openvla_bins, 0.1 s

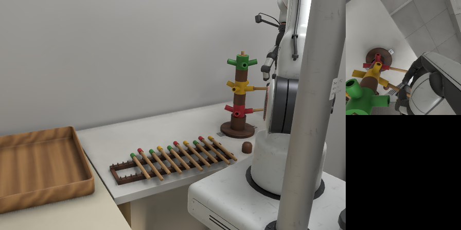R 322 -106 1295, -53 76 -39, 47 64 60, 4, tips 24 48 154, 25 86 157, 9 62 105, -14 57 93, -30 56 85. Base. Camera 617, 2 -92 -40

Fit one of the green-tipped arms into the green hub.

126 126 126 137 123 124 8 128 128 128 128 128 128 128 128 128 128 128 128 128 128 128 128 128 128
